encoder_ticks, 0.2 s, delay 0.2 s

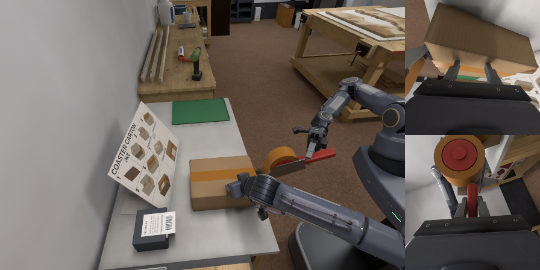R joints 95 82 72 132 -33 14 -159, 398 -155 994, 58 80 -15, -25 0 -97, 24. L joints 3 87 59 41 -52 55 -49, 684 -98 940, 17 -61 -77, 96 26 0, 59. Torso joints 580. Base. Camera 820 323 1591, -3 -74 -68, -100 6 -3
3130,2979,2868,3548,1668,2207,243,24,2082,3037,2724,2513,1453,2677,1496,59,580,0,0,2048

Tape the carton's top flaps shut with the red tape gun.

3136,3011,2867,3542,1648,2206,214,1,2077,3046,2716,2505,1448,2678,1500,59,580,0,0,2048
